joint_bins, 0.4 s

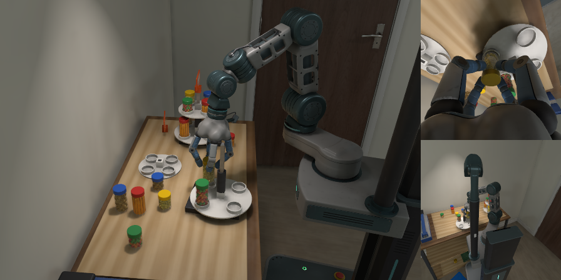R joints 36 -71 3 125 -6 43 -68, 457 120 126, 9 15 -98, -30 95 12, 34, tips 0 -26 157, 27 0 157, 0 27 158, -27 0 158. Torso joints 579. Base. Camera 200 1084 806, 22 -83 -51, -96 -26 2

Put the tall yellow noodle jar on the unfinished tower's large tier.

128 128 132 131 129 121 127 31 128 128 128 128 128 128 129 128 128 128 128 128 128 128 128 128
